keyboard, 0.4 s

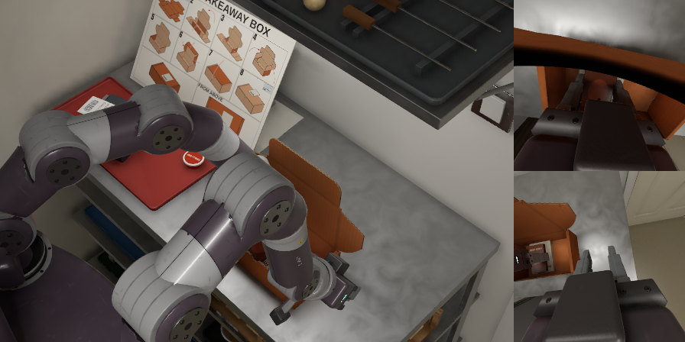R 151 1152 746, 44 79 43, 70 0 -71, 33. L 15 1280 937, 9 99 9, 71 0 -70, 55. Base. Camera 1311, 0 75 66, 100 0 0

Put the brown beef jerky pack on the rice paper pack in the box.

L> z11
